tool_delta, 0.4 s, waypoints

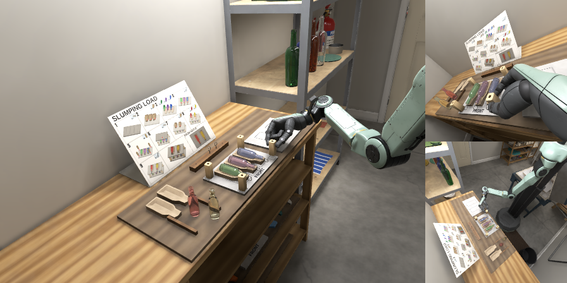R 178 613 1006, -51 40 -76, -80 8 59, 8, tips 20 37 149, 21 74 150, 8 54 76, -14 52 67. Base. Camera 697, -5 50 86, 100 10 0

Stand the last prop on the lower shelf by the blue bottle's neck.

R489502507499499501492t502513497i502488496m500500500r500500500 B500500500
